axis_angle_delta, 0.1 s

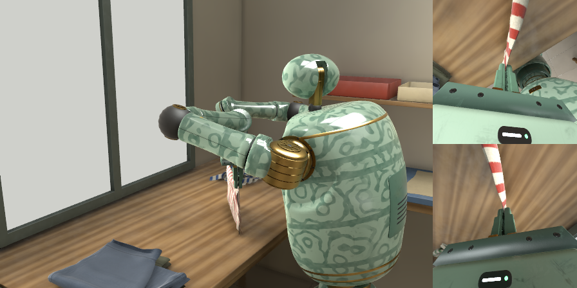R 551 -203 178, -1 0 -100, 78 63 0, 2. L 384 3 180, -1 0 -100, -78 -62 1, 3. Base. Camera -345 1243 685, 53 -81 -25, -84 -55 -1

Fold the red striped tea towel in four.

right position: 1.6 1.3 -1.9; rotation: -0.83 0.55 0.00 1.1; gripper: 0.0
left position: 1.7 1.4 -1.9; rotation: -0.75 0.66 0.00 1.6; gripper: 0.4
base: 0.0 0.0 0.0
